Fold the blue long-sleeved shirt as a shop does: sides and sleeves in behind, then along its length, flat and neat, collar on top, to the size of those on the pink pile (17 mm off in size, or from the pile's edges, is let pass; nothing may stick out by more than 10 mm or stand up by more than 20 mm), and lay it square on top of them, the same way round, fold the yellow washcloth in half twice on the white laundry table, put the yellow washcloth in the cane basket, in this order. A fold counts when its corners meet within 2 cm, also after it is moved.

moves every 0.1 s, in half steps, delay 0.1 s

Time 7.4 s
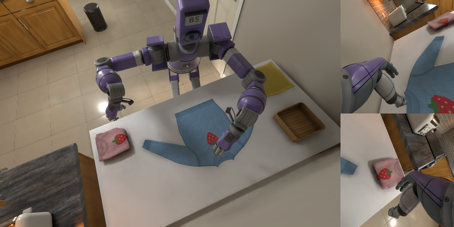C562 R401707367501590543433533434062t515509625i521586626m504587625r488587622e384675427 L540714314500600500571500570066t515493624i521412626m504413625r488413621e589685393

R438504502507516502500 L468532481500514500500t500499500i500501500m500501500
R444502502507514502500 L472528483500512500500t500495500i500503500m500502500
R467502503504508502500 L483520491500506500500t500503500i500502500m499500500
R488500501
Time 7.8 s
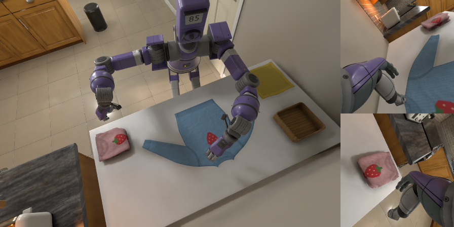C562 R389707367505588547426535442062t515509624i521585626m504586625r488586622e384675428 L534720311500600501577500564060t515490625i521414626m504415625r488414621e581686391

hold
hold
Lm501500500
R503502498499498498500
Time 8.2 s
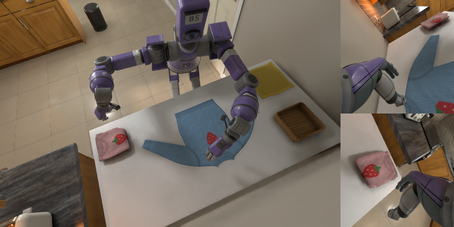C562 R389707367504588547426534442062t515509624i521585626m504586625r488586622e384675428 L534720311500600500576500565062t515492625i521414626m504414625r488414621e581686391

R514506495499494496500
R527510489498490491500
R541516484498486487500
R555522480498482481500
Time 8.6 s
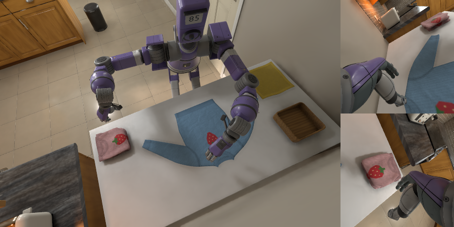C562 R395709365506588546433538437062t515509624i521585626m504586625r488586622e384675428 L534720311500600500576500565062t515492625i521414626m504414625r488414621e581686391

R573528480496478475500
R591530481496474468500
R609530485497472462500
R624530491497472457500
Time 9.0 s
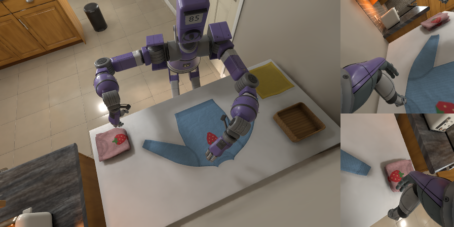C562 R418717361519586547460551424062t515509624i521585626m504586625r488586622e385675424 L534720311500600500576500565062t515492625i521414626m504414625r488414621e581686391

R641526501500472450500
R655520512504474442500
R662508525506478435500
R671496536509484430500
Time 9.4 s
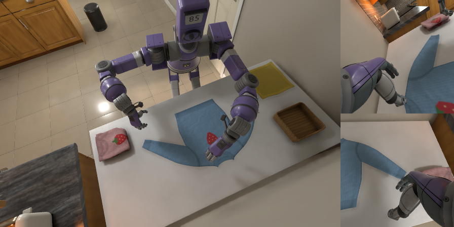C562 R449720364541573554495561421062t515509624i521585626m504586625r488586622e387677419 L534720311500600500576500565062t515492625i521414626m504414625r488414621e581686391

R672480545517490427500
R664462551523498425500
R654446551532506423500e510518480
R640434545540514424500e511518479
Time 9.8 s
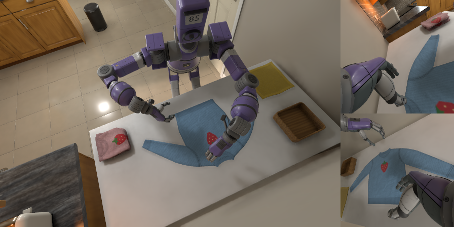C562 R486711375569532565533566432062t515509624i521585626m504586625r488586622e390681414 L534720311500600500576500565062t515492625i521414626m504414625r488414621e581686391

R623428532548522428500e513524478
R602432515557530436500e514532479
R584442499566538445500e517536479
R568462483576542455500e518538481
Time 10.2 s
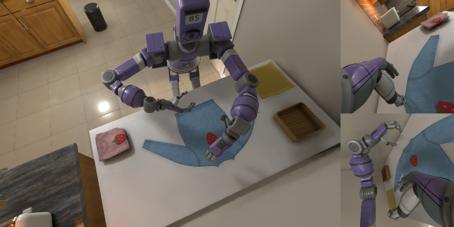C562 R510694378582470548554569451062t515509624i521585626m504586625r488586622e393687408 L534720311500600500576500565062t515492625i521414626m504414625r488414621e581686391

R552490473583544467500e518540484
R538516458590546479500e516534485
R523538447597546492500
R509554436608546496500
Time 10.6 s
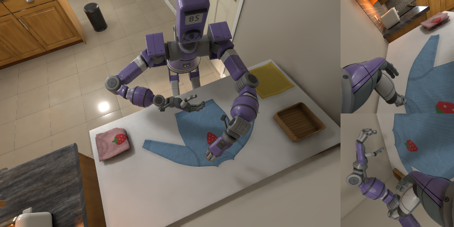C562 R518695367581443488555582484062t515509624i521585626m504586625r488586622e397694405 L534720311500600500576500565062t515492625i521414626m504414625r488414621e581686391

R494562429615548496500
R480566435618550496500
R473572448619550495500e515512486
R470572470616550494500e512514489
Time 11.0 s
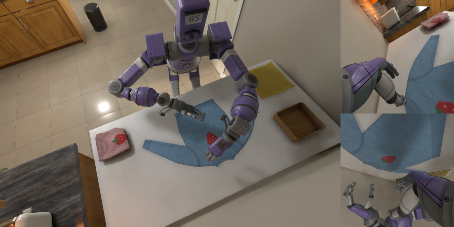C562 R514711351562483424561571534062t515509624i521585626m504586625r488586622e400698402 L534720311500600500576500565062t515492625i521414626m504414625r488414621e581686391

R469572496612546495500e514512489
R471564522603542500500e513510490
R473556541600540502500e514510489
R476544554594536504500e513508490
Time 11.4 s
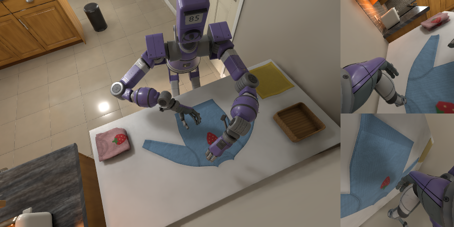C562 R506729356532556424579528554062t515509624i521585626m504586625r488586622e403701400 L534720311500600500576500565062t515492625i521414626m504414625r488414621e581686391

R477532563584532509500e513508490
R478520567577526512500e513508490
R481512567568522511500e512510493
R483504563560518512500e510508493
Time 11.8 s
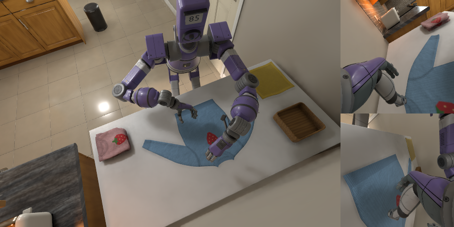C562 R501734372514591462588506547062t515509624i521585626m504586625r488586622e405703399 L534720311500600500576500565062t515492625i521414626m504414625r488414621e581686391

R484496558552514513500e510504493
R483492551544512512500e509504496
R486490544537510512500e506504495
R488492534528506511500e506504495
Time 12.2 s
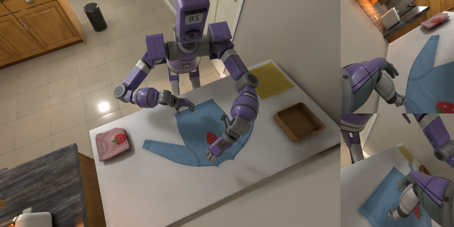C562 R497733383504599489591501541062t515509624i521585626m504586625r488586622e407704398 L534720311500600500576500565062t515492625i521414626m504414625r488414621e581686391

R489492526522504509500e505504496
R492494516514502505500
hold
hold
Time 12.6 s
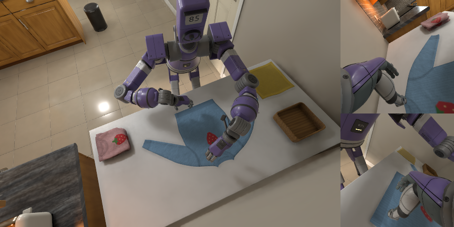C562 R495732387500600500592500539062t515509624i521585626m504586625r488586622e407704397 L534720311500600500576500565062t515492625i521414626m504414625r488414621e581686391

hold
R500508500 L496510498500502500500
R500514500 L492522496
R500522500 L486536495500502500500
R500528500 L484546495
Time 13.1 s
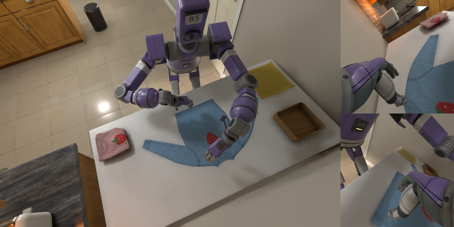C562 R495735388500600500592500539062t515509624i521585626m504586625r488586622e407705398 L533724310500600500577500564062t515492625i521414626m504414625r488414621e580688390

R498534501501500502500 L484556495500504500500
R497538500 L485562494
R500538500 L486564495498504501500
R500538500 L492562496
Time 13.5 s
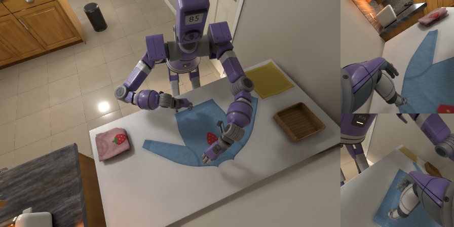C562 R495742388499600500592500539062t515509624i521585626m504586625r488586622e407709400 L530735309500600500578500562062t515492625i521414626m504414625r488414621e576695390

R500536500 L495560496
R500530500 L494552499
R500524500 L497542500
R500518500 L500530500
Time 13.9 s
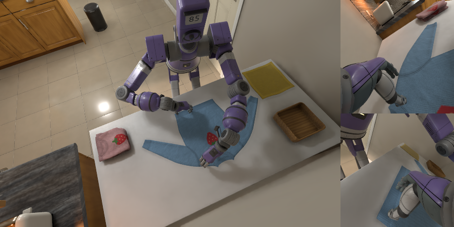C562 R495749388499600500592500539062t515509624i521585626m504586625r488586622e407711402 L528748309499600500579500561062t515492625i521414626m504414625r488414621e573700391

L500514500
hold
R500500500
hold
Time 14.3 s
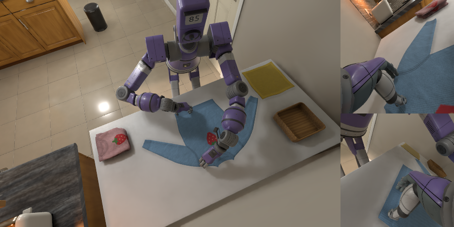C562 R495751388500600500592500539062t515509624i521585626m504586625r488586622e407712402 L528751309500600500579501561062t515492625i521414626m504414625r488414621e572701391

hold
R500502500 L500502500
R500504500 L500506500
R500506500 L499508498
R500506500 L499506498
R500506500 L500506500
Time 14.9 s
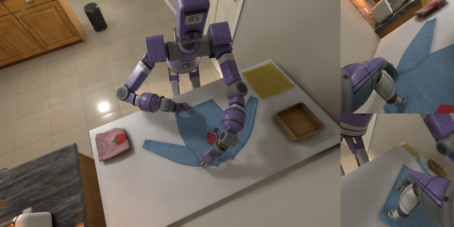C562 R495752388500600500592500539062t515509624i521585626m504586625r488586622e407712402 L528752308499600500579501561062t515492625i521414626m504414625r488414621e572701391

R500506500 L501508502
R500506500 L502506499
R500506500 L502506499
R500506500 L500506500
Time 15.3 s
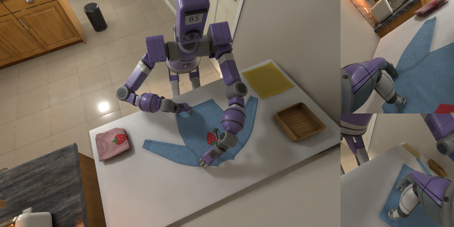C562 R495753388500600500592500539062t515509624i521585626m504586625r488586622e407713403 L528753308499600500579501561062t515492625i521415626m504414625r488414621e571702391

R500506500 L500508500
R500508500 L500508500
L500508500
hold
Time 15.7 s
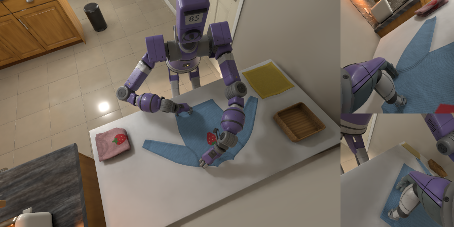C562 R495754388500600500592500539062t515508624i521585626m504585625r488586622e407713403 L528754308499600499579501561063t515492624i521415625m504415625r488414621e571702391

Lt500499500m499500500
Ri500501500 Li500499499
hold
Rt500502501i500499500m500498501r500498500 Lt500497500i500502500m500501500r500502500
Rt500508500i500497500m500498500r500494500 Lt501489500i500506500m500503500r500507500
Rt501514499i500493500m500496500 Lt501479498i500512500m500506500
Rt501521497i500490499m500495499 Lt502472496i500515499m500508499
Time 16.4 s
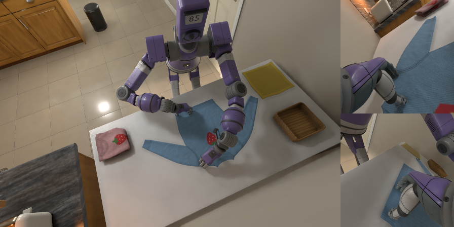C562 R495754388500600500592500539055t515514624i521583625m504584625r488582622e407713403 L528754308500600500579501561052t515485624i521420625m504418625r488419621e571702391

Rt501520497i500488499m500493499r500496500 L500510500t501480497i500512499m500508499r500506500
Rt500511499m500493500r500494500 L500508500t500492498i500508499m500508499r500509500
Rt500503500r500493500 Lt499501500m500506500r500509500
Rt500495501i500499500m500499500r500497500 Lt499506502i500500501m500501501r500503500
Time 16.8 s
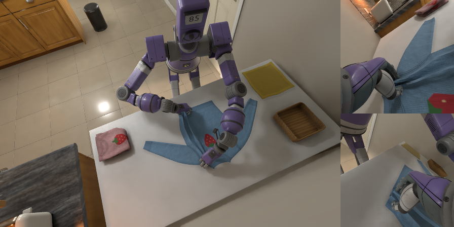C562 R495754388500600500592500539028t516531622i521573625m504576624r488576622e407713403 L528754308499600499579501561023t516468621i521431624m504428624r488428622e571703391

Rt500488502i500503501m500502501r500502500 Lt499512502i500494501m500496501r500495500
Rt499485502i500506501m500504501r500505500 Lt499516502i500490501m500493501r500491500
Rt499486501i500507501r500505500 Lt499515502i500489501m500493501
Rt499489501i500507501m500504501 Lt500513502i500491501m500494501
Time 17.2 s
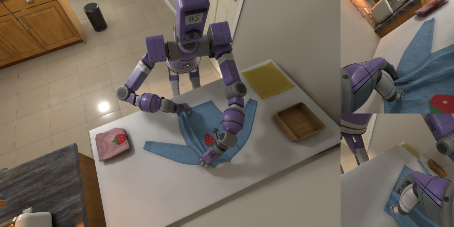C562 R495754388500600500592500539044t515518624i521576625m504578625r488579622e407713403 L528754308499600499579501561042t515480624i521424625m504423625r488421622e571702391

Rt500492500 Lt500510501i500494501
Rt500495500i500505500m500503501 Lt501509500i500496500m500497500
Rt501500500i500501500m500501500r500497500 Lt501502500i500501500m500502500r500502500
Rt501510500i500495500m500498500r500493500 Lt501489499i500505499r500505500
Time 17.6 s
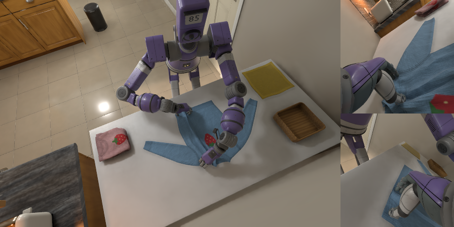C562 R495754388500600500592500539053t515512624i521579625m504579625r488578622e407713403 L528754308499600499579501561054t515488624i521419625m504420625r488421622e571702391

Rt501521497i500488498m500495499 Lt502474496i500512499m500506499
Rt502532493i500482497m500492498 Lt503462491i500519497m500509498
Rt502530491i500482496m500490498r500497500 Lt503467489i500519496m500511497r500503500
Rt501514496i500490498r500495500 Lt501484495i500512498m500509499r500506500
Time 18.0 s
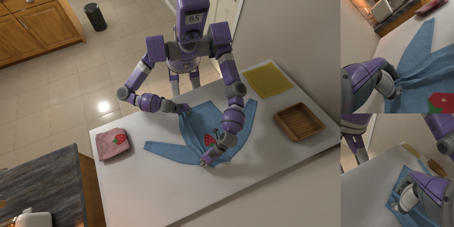C562 R495754388500600500592500539012t516540619i521564623m504571623r488573622e407713403 L528754308499600500579501561007t517455617i521436623m504429623r488426622e571703391

Rt500499502i500497500m500496501r500493500 L503506500t499502502i500503500r500508500
R500504500t499491504i500500501r500493500 L501506502t499508505i500500501m500502502r500508500
Rt499491504i500501502r500494500 L501508502t499509504i500499501r500506500
R498506501t499492503r500495500 Lt499508503r500504500
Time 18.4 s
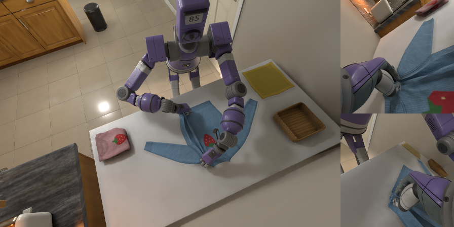C562 R495754388500600500592500539011t516537621i521561623m504566624r488564622e407713403 L528754308499600499579501561008t516460621i521438623m504434624r488435622e571703391

Rt500493502i500503501m500500501 L501510502t499507503i500497502r500503500
Rt500494502i500503501r500498500 Lt499506502
Rm500500501 Lt500505502i500496501m500499501
R499506498t500493502i500505501m500502501r500502500 Lt500507502i500494501m500498501r499498500
Rt500490502i501508501m500505501r500508500 Lt500512502i500491501m500495501r499493500
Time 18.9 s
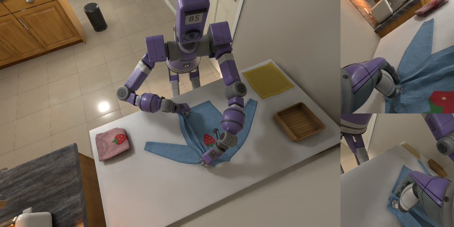C562 R495754388500600500592500539015t515534623i520562624m504566624r488562622e407713403 L528754308499600499579501561013t516464623i521437624m504434625r488437622e571703391

Rt500487502i501511501m500507501r500510500 L503510500t499515502i500491501m500493501r500489500
Rt500488502m500507501r500510500 Lt499515502i500492501m500493501
Rt500488501i500508501m500506501 L501510502t500514501i500493500m500494500
R499506498t500490501i500506501 Lt500513501i501494501
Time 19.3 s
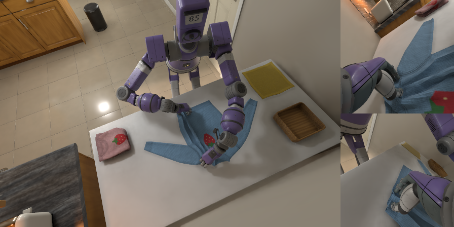C562 R495754388500600500592500539032t515525624i521572625m504572625r488573622e407713403 L528754308499600499579501561030t515473624i521429625m504428625r488427622e571702391

Rt500490501m500503501 Lt500513501m500497500
Rt500498501i500499501m500499501r500498500 L503510500t500506501i500500501m500501500r500502500
Rt500508499i500496500m500498500r500495500 Lt500497500i500501500m500501500r500505500
R500506500t501520496i499490498m500495499 Lt501486497i500506498m500504499
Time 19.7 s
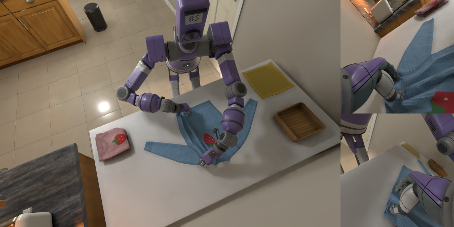C562 R495754388500600500592500539034t515523624i521572626m504572625r488571622e407713403 L528754308499600499579501561033t515476623i521429625m504427625r488430622e571702391

Rt503530491i499485496m500492497r500496500 L503508500t502475493i500512497m500507498
Rt503525492i500486496m500492498r500497500 Lt503472491i499515496m500509498
Rt501512496i500492498r500496500 L500506500t503477491i499514496m500508498r500502500
R498502501t499499502i500498500m500498501r500495500 L500506500t501491497i500508498m500506499r500504500
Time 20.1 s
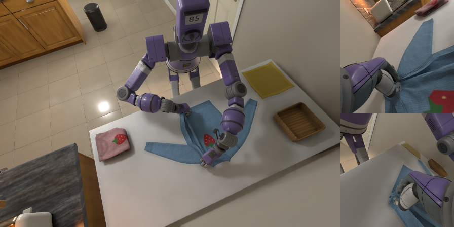C562 R495754388500600500592500539002t517545619i521561623m504564623r488566622e407713403 L528754308499600500579501561001t517453618i520439623m504436623r488432622e571703391

R498504501t499495503i500500501r500495500 Lt500499501i500504500m500502501r500505500
R500506500t499493503i500501501m500500501 L501508502t499504503i500502501r500505500
Rt499493503r500497500 Lt499506503i500501501r500504500
Ri500502501 Lt499506503i500500501m500500501r500503500
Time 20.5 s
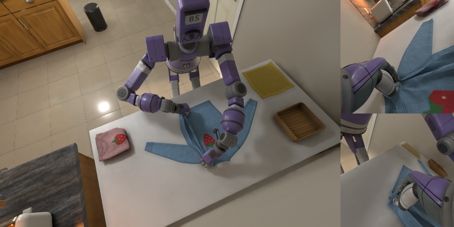C562 R495754388500600500592500539006t516540621i520560623m504563624r488561622e407713403 L528754308499600499579501561003t516457621i521440624m504437624r488438622e571703391

Rt499493502i500503501m500501501r499500500 Lt499507503i500498501m500499501r499500500
Rt499490503i500505502m500503502r500504500 Lt499511503i500495501m500497501r500496500
R499506498t499487503i501506502r500506500 Lt499513502i500493501m500496501r500494500
Rt500487502m500504501 Lt499513502i501493502
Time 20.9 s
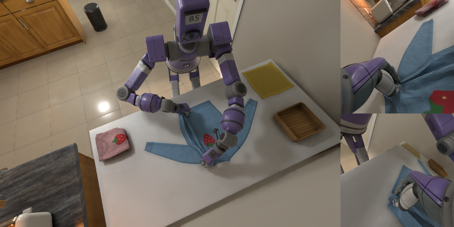C562 R495754388500600500592500539013t515536623i521563625m504564625r488564622e407713403 L528754308499600499579501561012t515464623i520438624m504435624r488435622e571703391

Rt500488502i501505501r500503500 Lt500512502i501493502m500497501
R499506498t500489502i500505501m500503501 Lt500510502i501494502m500497501
Rt500491502 L500510500t500509501
Rt500497501i500500501m500499500r500498500 Lt500503501i500499501m500501501r500502500
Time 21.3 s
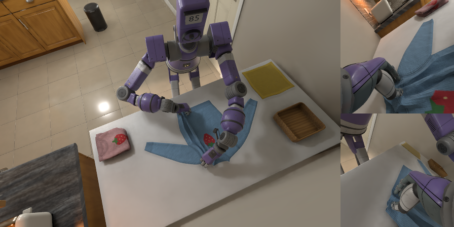C562 R495754388500600500592500539025t515527624i521567626m504567625r488567622e407713403 L528754308499600499579501561024t515473624i521434625m504433625r488433622e571702391

Rt501506499i500495499r500494500 Lt501493499i500503499m500502499r500506500
Rt501516496i500491497m500496498 L501510502t502482496i499508498m500505499
R499506498t502522493i499488496m500494498 Lt503473491i499513495m500507497
Rt502520493i499490497m500494498r500498500 Lt503475490i499513495m500507497r500502500
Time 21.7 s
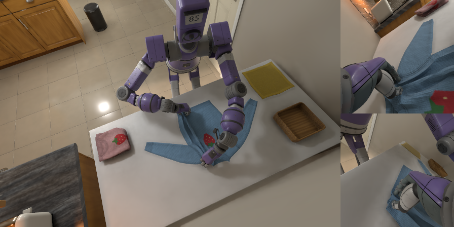C562 R495754388499600500592501539006t516540621i521559623m504563624r488562622e407713403 L528754308499600499579501561004t516458621i520442623m504438624r488438622e571703391

Rt503521491i499487496m500493498r500498500 Lt502482492i500511496m500506498r500502500
R500504500t502517493i500489496r500498500 Lt501487494i500510497r500502500
Rt502514494i500490496m500496499r500497500 Lt501490496i500509498m500502500r500502500
Rt501509497i500492498m500497500r500497500 L500508500t500494498i500507499m500501501r500503500
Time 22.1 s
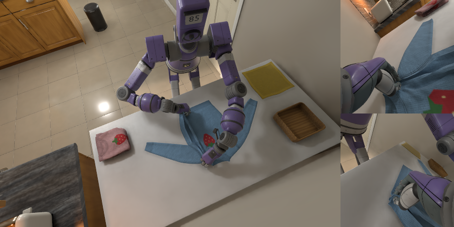C562 R495754387500600500592500539001t516544621i521558624m504560623r488559622e407713403 L528754308499600499579501561000t516455620i521442624m504442623r488441622e571703391

R500506500t500503499i500495499m500498500 Lt500499500i500504499m500499501
Rr500498500 Lt500500501i500503500r500503500
Rt500502500i500496499r500498500 L501510502t500501501m500499501
Rt500504499i500495499m500498500 Lt500498500m500500501
Rt502514495i499490497m500495499 Lt501489496i499508498m500504500r500501500
Rt503523488i499484493m500492497 Lt502481491i499512495m501506497
